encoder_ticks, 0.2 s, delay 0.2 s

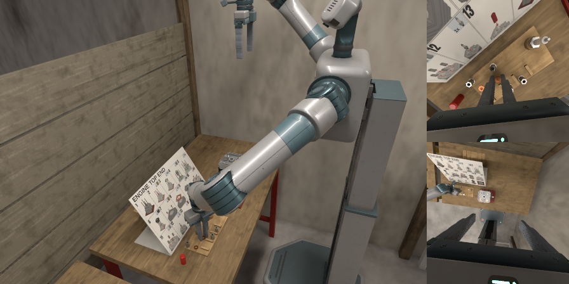R joints 134 24 -90 103 -47 97 -98, 438 -60 705, 0 0 -100, 0 -100 0, 128. L joints 59 58 -102 98 -116 56 20, 483 393 20, 0 0 -100, -51 -86 0, 18. Torso joints 924. Base. Camera 50 1110 977, 38 -78 -50, -91 -40 -6
3567,2323,1020,3219,1512,3156,928,128,2714,2702,888,3165,726,2680,2278,18,924,0,0,2048

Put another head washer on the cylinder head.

3567,2323,1020,3220,1512,3156,929,128,2740,2728,898,3210,738,2715,2281,0,924,0,0,2048
